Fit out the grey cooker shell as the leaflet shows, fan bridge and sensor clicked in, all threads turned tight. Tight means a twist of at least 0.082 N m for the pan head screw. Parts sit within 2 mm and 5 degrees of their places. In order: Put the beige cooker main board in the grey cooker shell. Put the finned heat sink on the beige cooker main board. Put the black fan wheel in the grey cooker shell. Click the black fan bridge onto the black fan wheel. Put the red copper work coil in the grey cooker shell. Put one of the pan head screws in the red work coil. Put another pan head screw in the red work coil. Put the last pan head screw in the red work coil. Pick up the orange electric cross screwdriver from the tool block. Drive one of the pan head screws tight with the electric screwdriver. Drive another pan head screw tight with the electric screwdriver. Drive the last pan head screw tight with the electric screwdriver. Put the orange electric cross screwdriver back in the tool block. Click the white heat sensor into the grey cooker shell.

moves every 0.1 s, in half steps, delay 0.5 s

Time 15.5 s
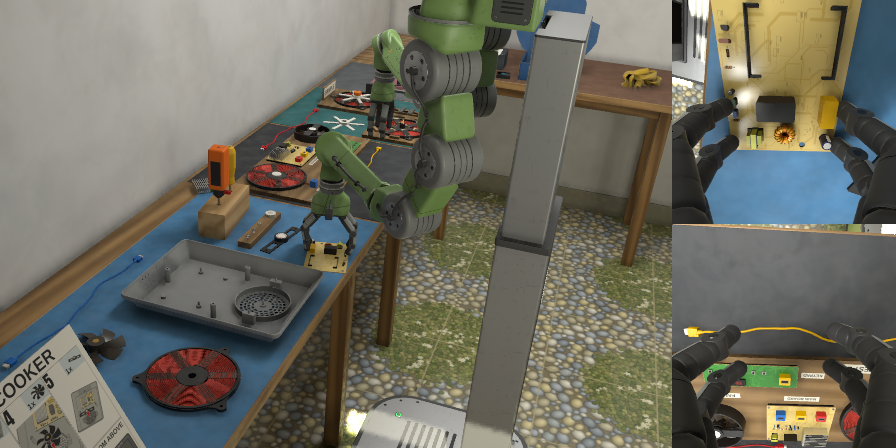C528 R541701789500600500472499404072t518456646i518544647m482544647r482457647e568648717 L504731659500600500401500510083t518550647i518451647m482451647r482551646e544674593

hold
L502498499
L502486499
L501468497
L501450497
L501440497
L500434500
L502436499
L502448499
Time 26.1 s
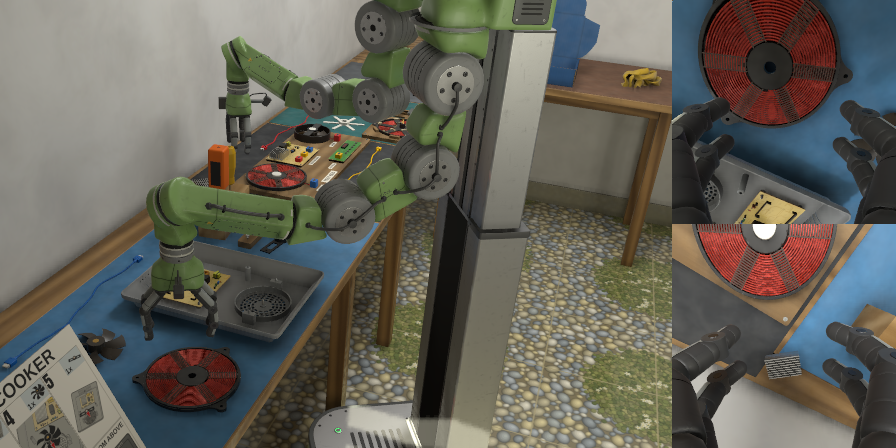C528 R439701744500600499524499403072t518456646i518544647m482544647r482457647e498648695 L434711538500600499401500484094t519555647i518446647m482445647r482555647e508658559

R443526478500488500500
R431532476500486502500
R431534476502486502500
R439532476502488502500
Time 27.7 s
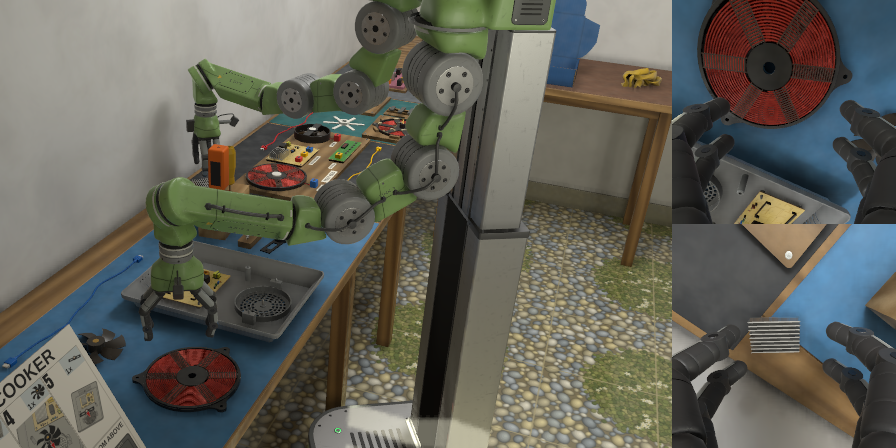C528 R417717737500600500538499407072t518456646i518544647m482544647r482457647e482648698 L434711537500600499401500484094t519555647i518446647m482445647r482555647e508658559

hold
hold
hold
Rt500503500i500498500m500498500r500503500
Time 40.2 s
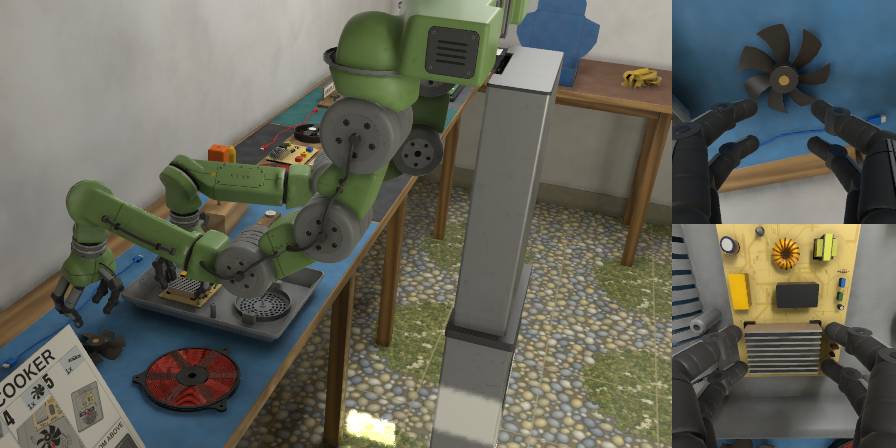C528 R427725598499600499594501465069t518457646i518543647m482542647r482457646e505657597 L388713552485598515433501426045t519530647i518470646m482470646r482530647e470662518

R502460499
R502478499
hold
hold
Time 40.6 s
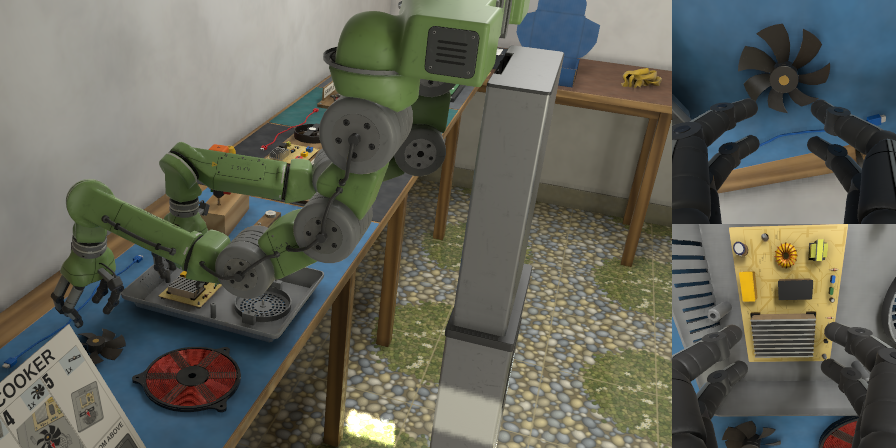C528 R427716598499600499594501465069t518457646i518543647m482542647r482457646e505654597 L388713552485598515433501426045t519530647i518470646m482470646r482530647e470662518

L503518501
L503538501
L503552501
L501554502498500501500
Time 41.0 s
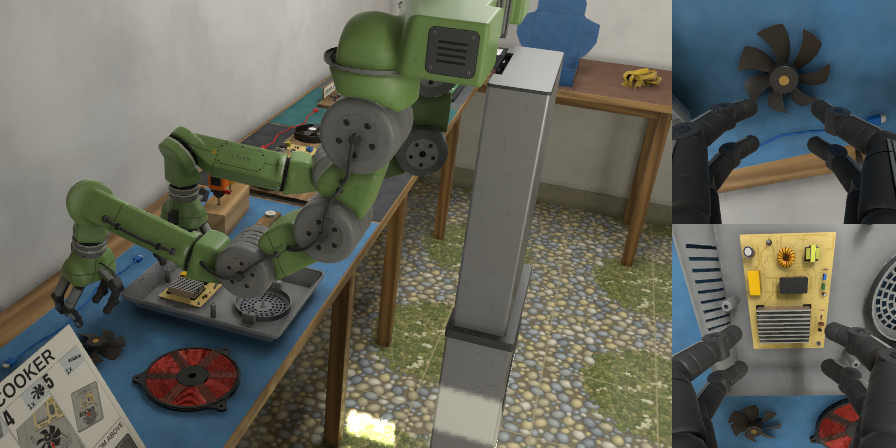C528 R426711598499600499594501465069t518457646i518543647m482542647r482457646e505653597 L388713552485598515433501426045t519530647i518470646m482470646r482530647e470662518

L501546502
L503532501
L504516500
hold
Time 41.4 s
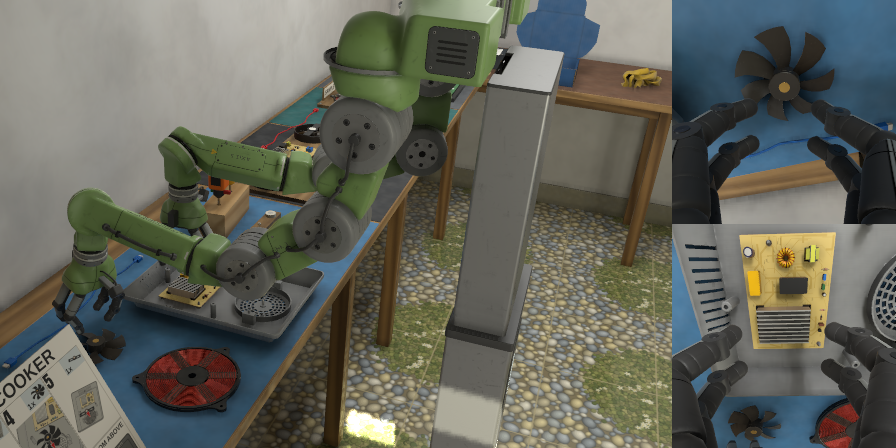C528 R427711598499600499594501465069t518457646i518543647m482542647r482457646e505653597 L388720552485598514433501426045t519530647i518470646m482470646r482530647e470664518

hold
Lt500496500i500503500m500503500r500497500
Lt500494500i500504500m500504500r500495500
Li500504500
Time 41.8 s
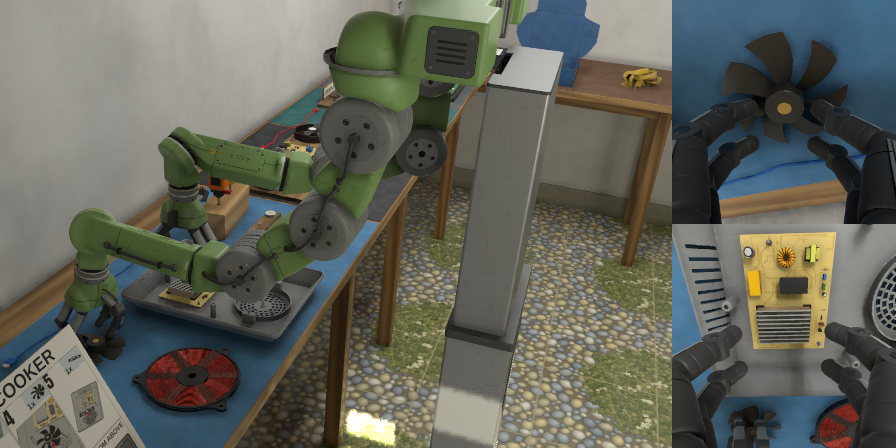C528 R426711598499600499594501465069t518457646i518543647m482542647r482457646e505653597 L387728552485598514433500426045t519530647i518470646m482469646r482530647e470665518

Lt500494500i500504500m500504500r500495500
Lt500494499i500504500m500504500r500495500
Li500499500m500504500r500495500
Lt500494500i500499500m500504501r500495500
Lt499500500m500504500r500495500
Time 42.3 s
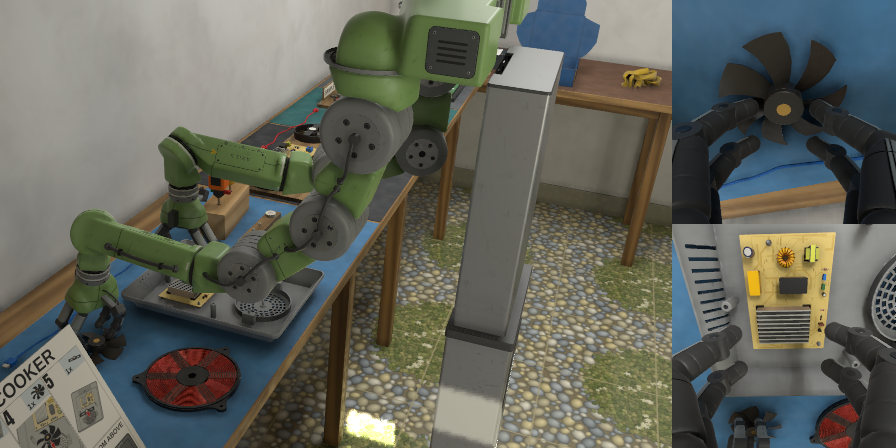C528 R426711598499600499594501465069t518457646i518543647m482542647r482457646e505653597 L388728552485598514433500426038t519526647i518472646m482472646r482527647e470665518

Lt500501500m500504500r500495500
Lm500505500r500495500
Lm500505500r500495500
Lm500505500r500495500
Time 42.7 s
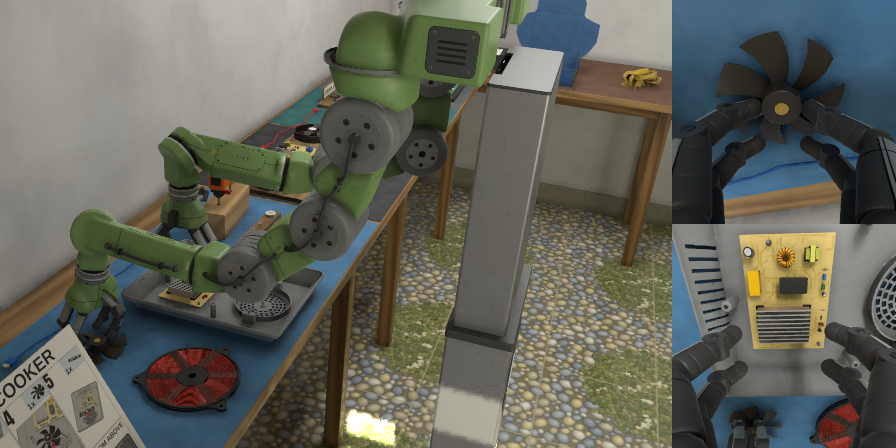C528 R427711598499600499594501465069t518457646i518543647m482542647r482457646e505653597 L388728552485598514433500426033t519521646i518473647m482476646r482522647e470665518

Lm500505500r500495500
L502500499m500505500r500495500
Lm500505500r500495500
Lm500505500r500495500
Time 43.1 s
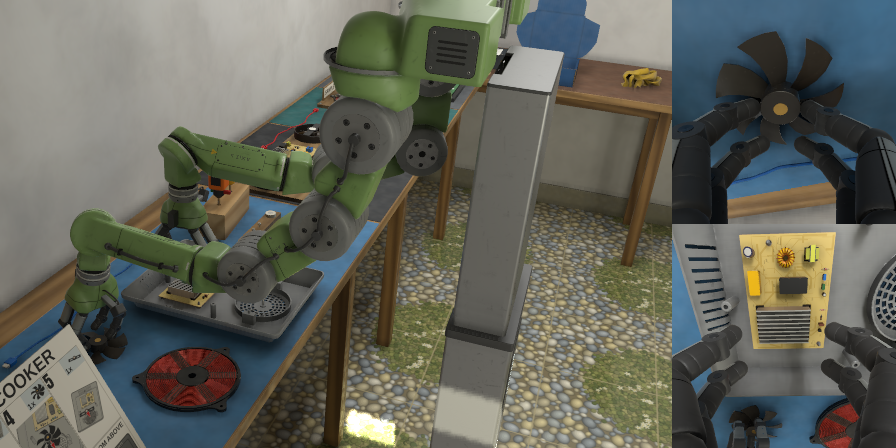C528 R427711598499600499594501465069t518457646i518543647m482542647r482457646e505653597 L388728552485598514433500426033t518521646i518472647m482481647r482516647e470665518

Lm500505500r500495500
Lm500505500r500495500
Lm500505500
Lt500499500i500502500m500502499r500498499
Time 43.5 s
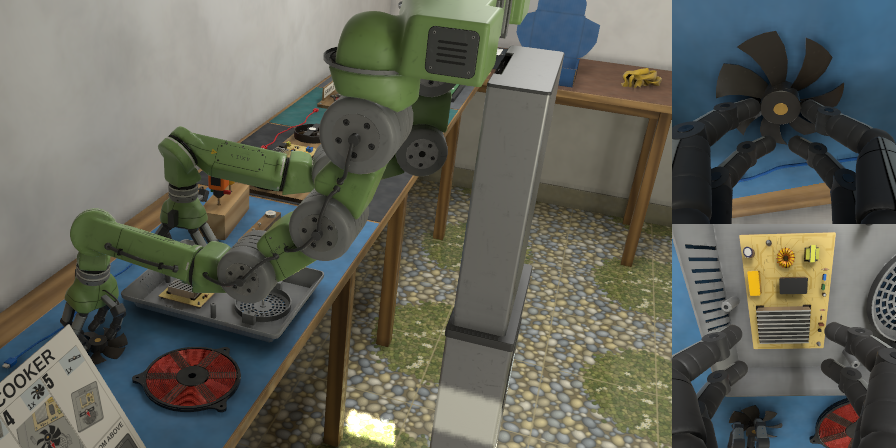C528 R427711598499600499594501465069t518457646i518543647m482542647r482457646e505652597 L388728552485598514433500426033t518521646i518472647m482487647r482511647e470665518

Lt500495499i500509498m500508496r500492496
Lt500491497i500515496m500513493r500486493
Lt500489496i500516495m500515492r500485492
Lt500490497
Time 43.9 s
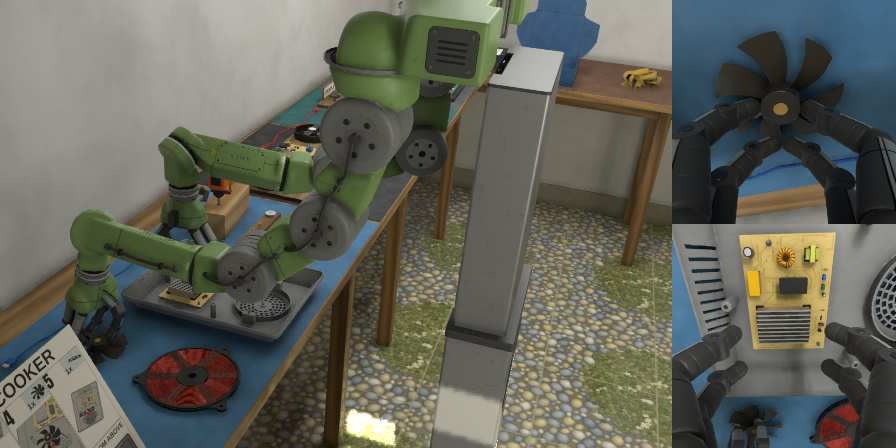C528 R427711598499600499594501465069t518457646i518543647m482542647r482457646e505653597 L388728552485598514433500426033t518521646i518472647m482492647r482506647e470665518

Lt500494498i500510497m500510496r500490495
Lt500497500i500506499m500506498r500494498
Lt500496499i500508498m500507497r500492496
Lt500497500i500506499m500506498r500494498
Lt500495498i500508498m500508496r500492496
Lt500496499i500507499m500507497r500493497
L502496499t500495498i500509498m500509496r500491496
L503480501t500496499i500507498m500507497r500492497
L501460502m500506497r500493497
L500442500
L502434499i500506499
L503442501m500507497
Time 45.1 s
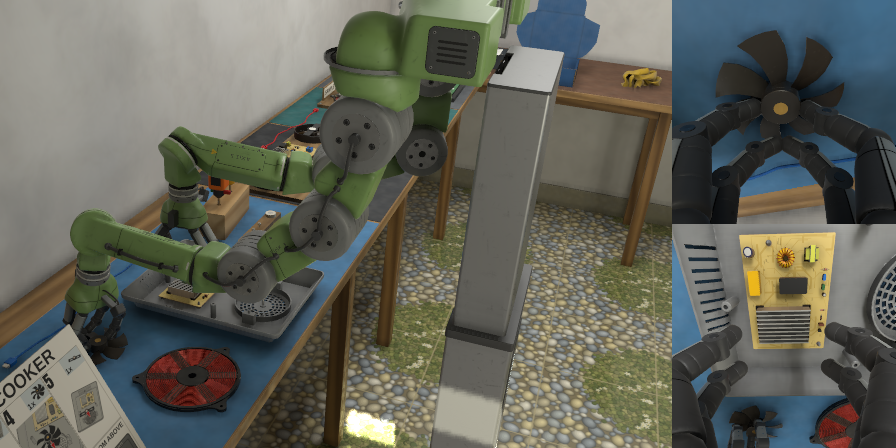C528 R427711598499600499594501465069t518457646i518543647m482542647r482457646e505653597 L388728552485598514433500426030t518519646i518474646m482493646r482505646e470665518

L503458501t500494498i500508498m500509497r500491496
L502478499t500496498i500507498m500507497r500493496
Lt500496499m500506498r500493497
Li500506499
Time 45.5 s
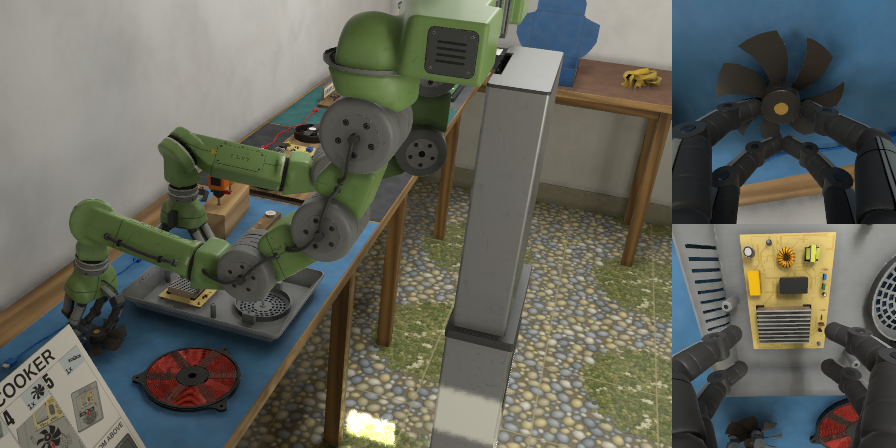C528 R426711598499600499594501465069t518457646i518543647m482542647r482457646e505652597 L387719552484598514433500426030t518520646i518474646m482493646r482505647e470663518

L503498501
R506498503500502500500t500504500i500497500m500497500r500503500 L508498503
R517498520500506500500t500509500i500491500m500491500r500509500 L524498512500504500500
R532498540500512500500t500512500i500488500m500488500r500512500 L546498523500510500500
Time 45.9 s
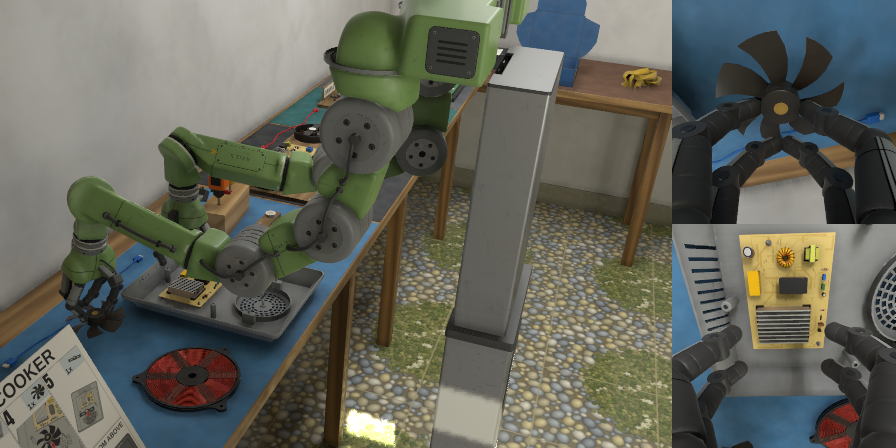C528 R427711598499600499594501465069t518457646i518543647m482542647r482457646e505653597 L387711552485598514433500426030t518520646i518474646m482493646r482505646e469662518

R547498559500520500500t500512500i500488500m500488500r500512500 L568496534498516501500
R562500574500524500500t500511500i500488500m500488500r500512500 L584498544498520501500
R570500585500528500500t500502500i500496499m500496499r500504499 L597498551500524500500i499507498m500507497
R574498592500530500500t500507498i500488497m500488497r500512497 L603498554500526500500t500494498i499509498m500509496r500491496
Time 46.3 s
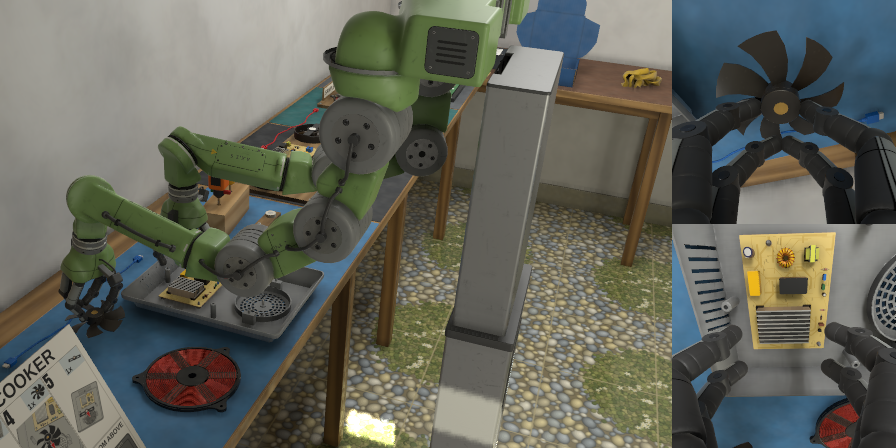C528 R427711598499600499593501464067t518459646i518542647m482541647r482458646e506653597 L388712552485598514433500426030t518520646i518474647m482493646r482505646e471663518

R573498595502532499500t500503500i500496500m500496500r500503500 L606500555500526500500i499511497m500510495r500490495
R573500595501532497500t500504499i500494499m500494499r500506499 L606500555498526501500t500492497i499512497m500512495r500488494
R574500592501532497500t500509498i500487497m500487497r500513497 L606500555500526500500t500491497i499513496m500513494r500487493
R574500592502532499500t500499501i500500501m500500501r500500501e533496512 L603500554500526500500t500490497i499514496m500514494r500485493e525508496
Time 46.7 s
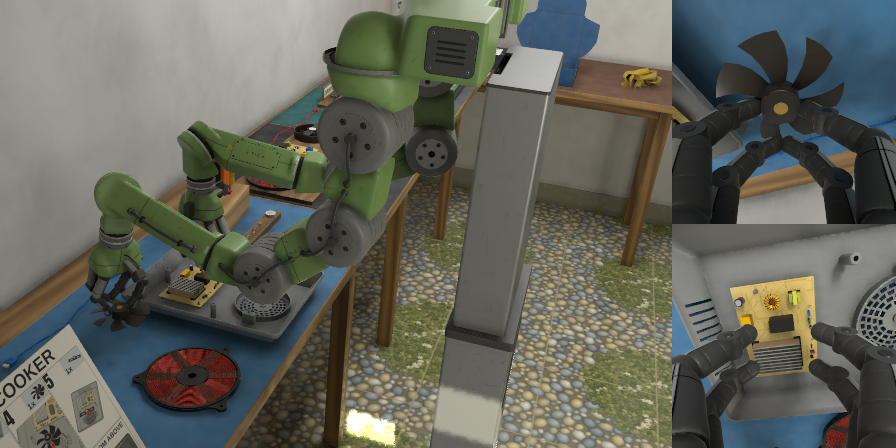C528 R438711612499600499587501451038t518473646i518528647m482527647r482472647e516656601 L403711560486598515424499435030t518520646i518474647m482493646r482505646e482667518

R574500594502530499500t500505500i500493499m500493499r500507499 L606500555499526498500i499515496e535508497
R574500592502530499500t500496502i500508502m500508502r500493502 L608500554499526498500i499515496e532504497
R567498584502528499500r500495501 L605500553500526500500t500490496i499515496m500515493e526502498
R557500574502526499500i500507502m500507502r500494502 L600500553500526500500e521502500
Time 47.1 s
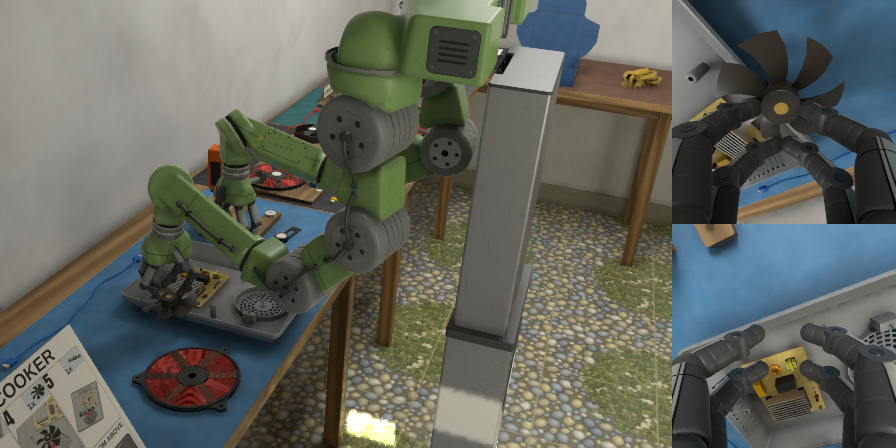C528 R453710632499600499573500431028t518477645i518521645m482521645r482478645e526657605 L426711573488598516413497451029t518519646i518474646m482493646r482504646e495670517

R546500557501520497500 L590500547500522500500e514500504
R533500541501514497500 L573502536500518500500e510500506
R516498521 L544516520501512497500e507504501
L518526509t500492498i499513497m500512495r500487494e504506498
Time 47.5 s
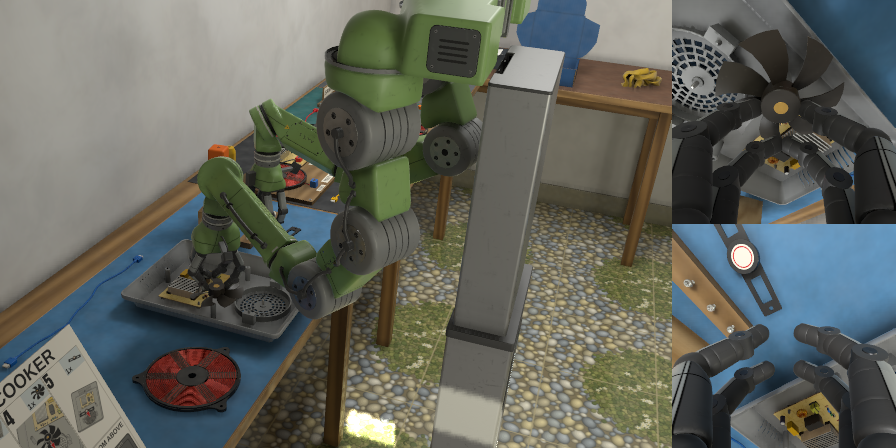C528 R469711652498600499555500417022t518480646i518518645m482518645r482482645e532656607 L449711585491598517405497469028t518519646i518475646m482493646r482504646e502671516

L504518500t500496498i499508498m500508496r500492496
L501504497t500497499i499506499m500507498r500493497
Li499506498m500507497
Lt500495499i499506499
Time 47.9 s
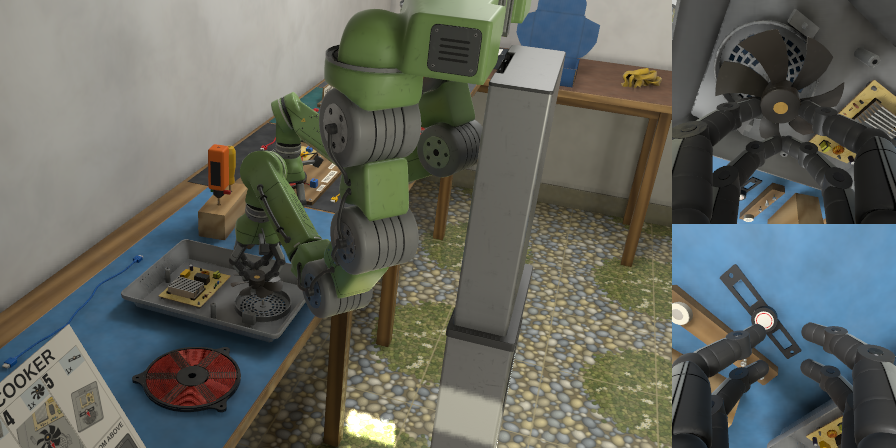C528 R478711664499600499544500410030t518478646i518523647m482523647r482477647e532656610 L467712594493598518401496484028t518519646i518475646m482493646r482504646e505672517

Li499506499
hold
Li499507498
L500500496
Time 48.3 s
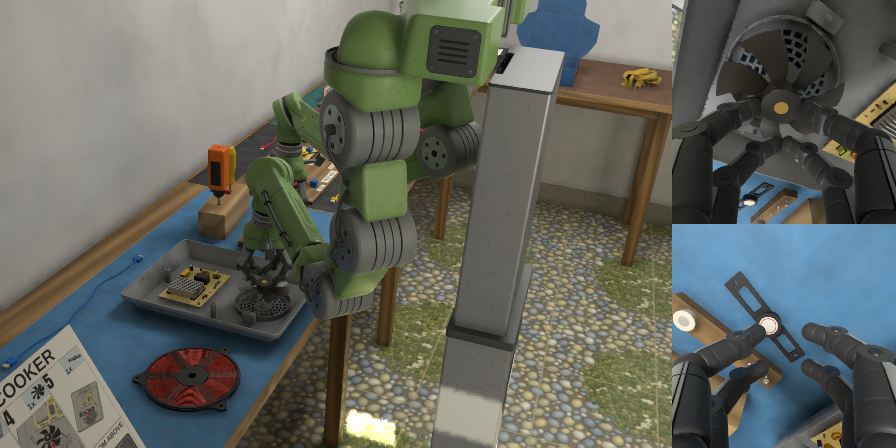C528 R478711664499600500544500410030t518478646i518523647m482523647r482477647e532656610 L468715595494598518401497485030t518520646i518474647m482493647r482504647e505672516

hold
hold
L502500499
L499512498i499507498
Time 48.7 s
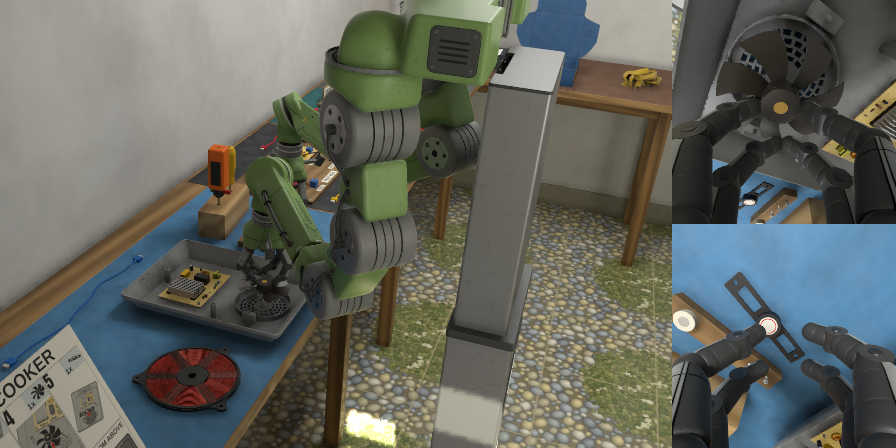C528 R478711664499600500544500410030t518478646i518523647m482523647r482477647e532656610 L468715595494598518401497485030t518519647i518474647m482493646r482505647e505672516

R501500497 L499524498i499507498
L498526496499500503500i499507498
R501498497 L501522497i499507499
L501514497i499507499
Li499507499
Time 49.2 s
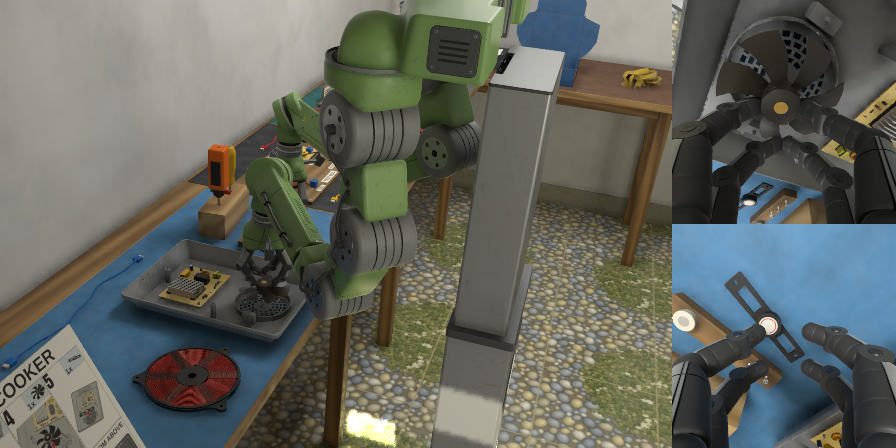C528 R478711664499600500544500410030t518478646i518523647m482523647r482477647e532656610 L468716595494598518401497485030t518519647i518474647m482493646r482505647e505673516

Li499507498
Li499507498
Li499507498
L502504499501500497500i498507498
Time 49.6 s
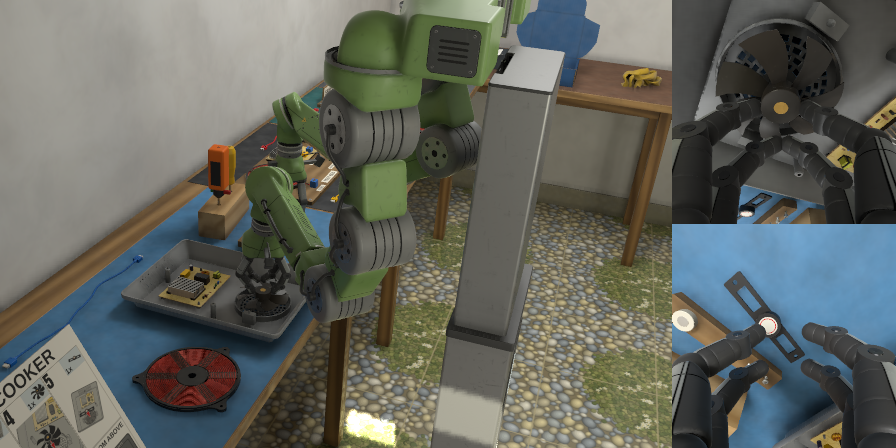C528 R478711664499600500544500410030t518478646i518523647m482523647r482477647e532656609 L467721594493598518401496485030t518519647i518474647m482493646r482505647e506674516

L502510499i498507498
L501514497i498507498
L501512497i498506499
L501506497i498506499
Li498506499
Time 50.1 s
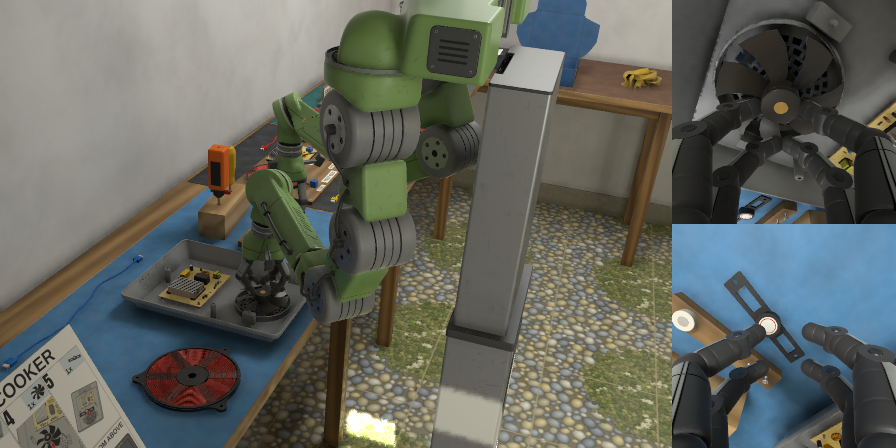C528 R478711664499600500544500410030t518478646i518523647m482523647r482477647e532656609 L467722594494598518401497485030t518519647i518474647m482493646r482505647e506674516

Li498507498
Li498507498
Lt500497499i499505499m500505498r500495498
Lt500499499i500502499m500502499r500498499
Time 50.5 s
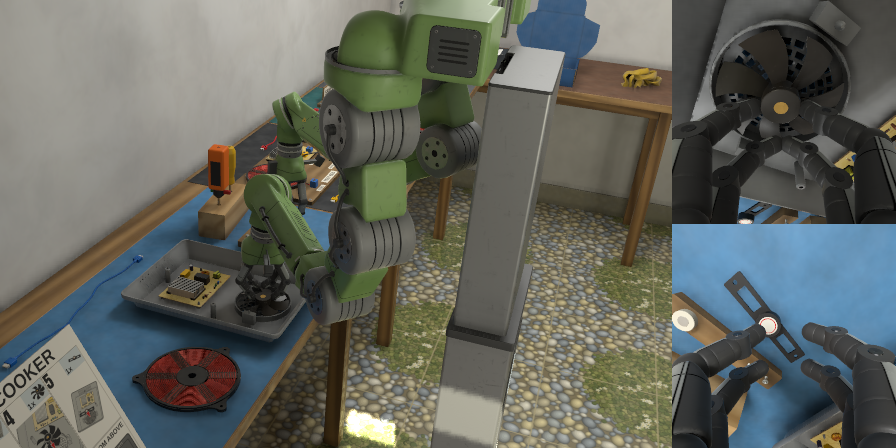C528 R478711664499600500544500410030t518478646i518523647m482523647r482477647e532656609 L467725594494598518401497485030t518519647i518474647m482493646r482505647e506674515

Lt500501500i500499500m500499500r500501500
Lt500501500i500498500m500499500r500501500
Lt500502500i500498500m500498500r500502500
Lt500503500i500497500m500498500r500502500
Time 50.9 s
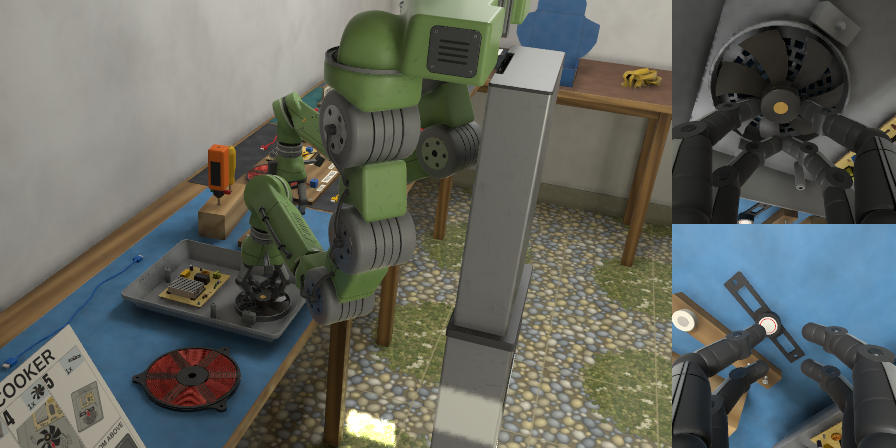C528 R478711664499600500544500410030t518478646i518523647m482523647r482477647e532656609 L467725594494598518401497485030t518520647i518474647m482493647r482505647e506674515

Lt500505500i500495500m500493500r500507500
Lt500510500i500490500m500482500r500518500
Lm500481500r500522500
Lt500505500i500495500
Lt501500500i500500499
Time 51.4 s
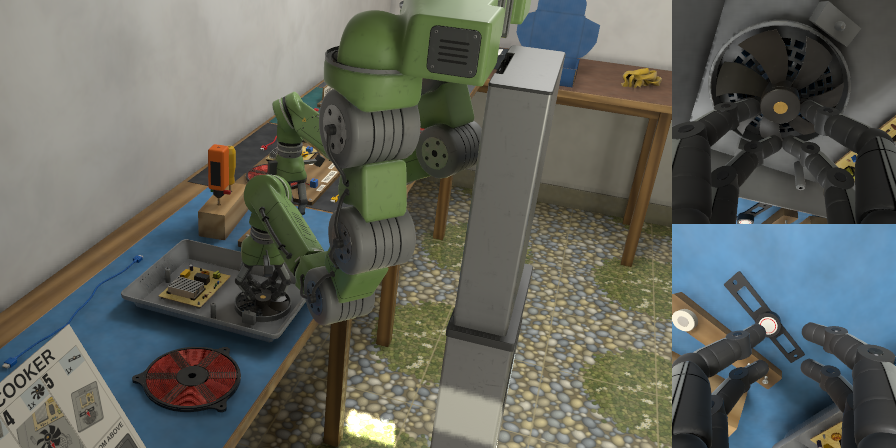C528 R478711664499600500544500410030t518478646i518523647m482523647r482477647e532656609 L467725594494598518401497485034t518522647i518472647m482491647r482507647e506674515

Lt500499500i500503500
Li500504500
L502500499i500505501
Li500505500
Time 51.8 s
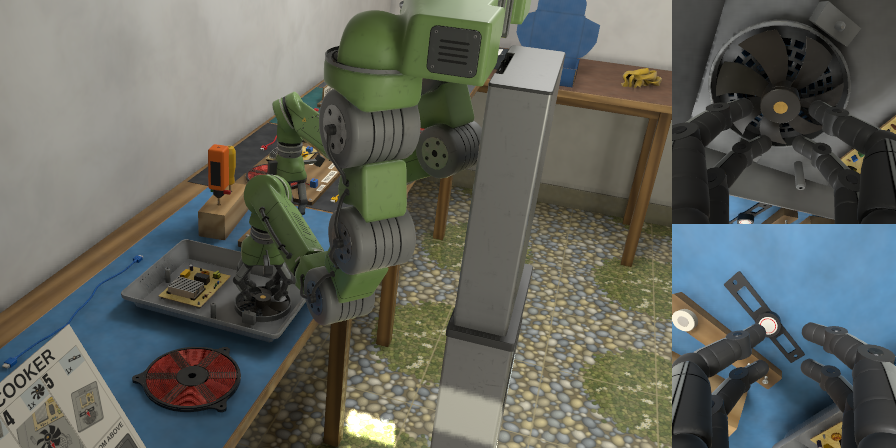C528 R478711664499600500544500410030t518478646i518523647m482523647r482477647e532656609 L467725594494598518401497485052t518531647i518463647m482475647r482524647e506674515

hold
L501496497
L501482497
L501466497
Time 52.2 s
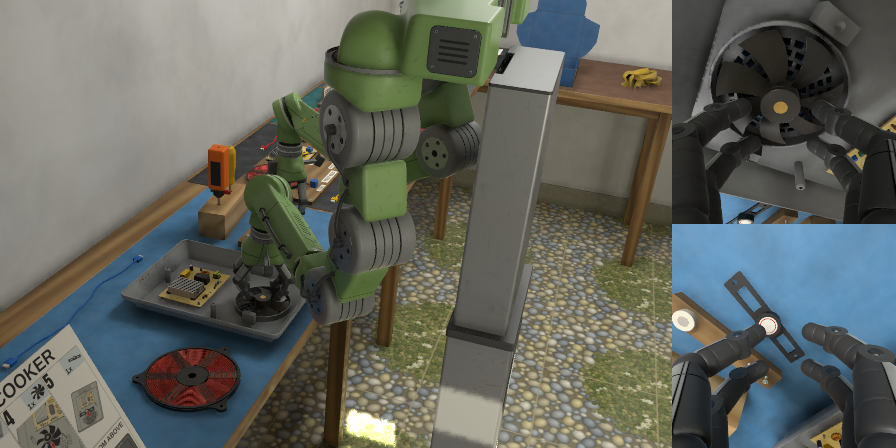C528 R478711664499600500544500410030t518478646i518523647m482523647r482477647e532656609 L467725594494598518401497485049t518531647i518466647m482470647r482530647e506674515

L501452497
L501446497
L502452499
L502464499
